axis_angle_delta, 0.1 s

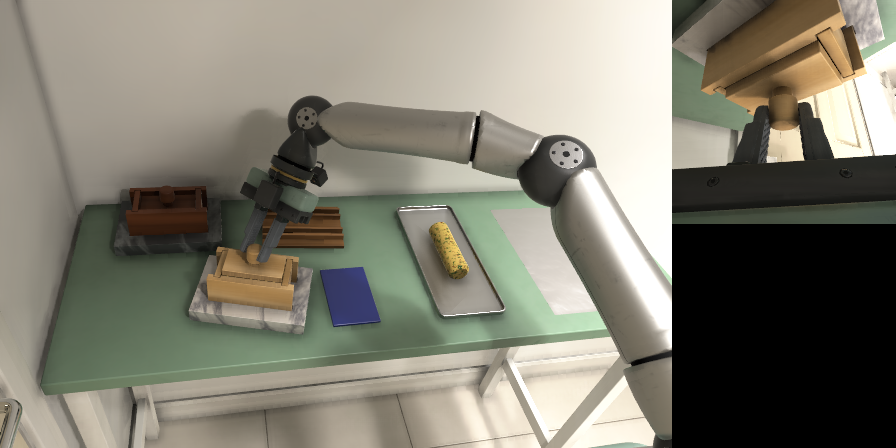R 478 464 117, -42 41 -81, -70 -71 0, 25. Camera -118 510 711, 72 -21 -66, -18 -98 11

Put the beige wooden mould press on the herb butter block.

position: 0.0 0.0 -0.3; rotation: -0.17 -0.45 -0.88 0.1; gripper: 2.3
